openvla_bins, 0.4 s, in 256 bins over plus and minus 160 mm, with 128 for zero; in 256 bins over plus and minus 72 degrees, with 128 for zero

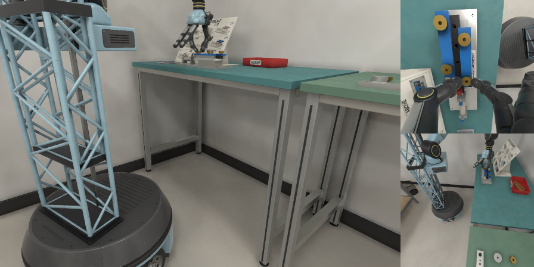R -6 -447 1215, 0 94 34, -82 19 -53, 17, tips 0 -23 175, 30 123 159, 0 18 178, -30 123 158. Base. Camera 951, 1 -94 -35

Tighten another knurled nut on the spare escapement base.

128 128 128 128 139 132 6 128 129 131 128 128 128 128 137 132 128 128 128 128 128 128
